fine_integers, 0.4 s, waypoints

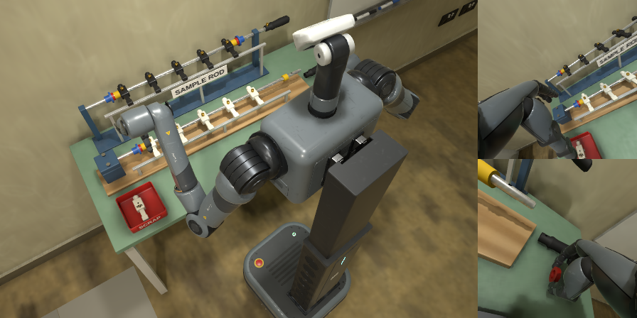R 450 -549 21, 0 0 -100, 94 -34 0, 13, tips 16 27 123, 25 68 125, 6 44 72, -13 40 64. L 468 336 372, 0 0 -100, -100 0 0, 96, tips 17 13 122, 29 -106 123, 6 -107 125, -18 -107 121. Base. Camera -323 515 1390, 44 -30 -85, -63 -78 -4
45036,-54894,2094,25682,18043,-1,1263,1618,2678,12324,2543,6801,12454,560,4381,7221,-1314,4006,6405,46815,33644,37203,-22209,22202,-19,9600,1690,1267,12195,2906,-10599,12348,560,-10691,12459,-1799,-10702,12099,0,0,0

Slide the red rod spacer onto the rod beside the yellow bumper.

45036,-54894,2294,25762,17930,-12,0,1833,3939,12043,2446,5531,12172,560,4385,6754,-1317,4006,5980,46769,33661,37216,-22219,22210,18,9600,1685,1265,12195,2906,-10599,12348,560,-10691,12459,-1799,-10702,12099,-7,-3,0
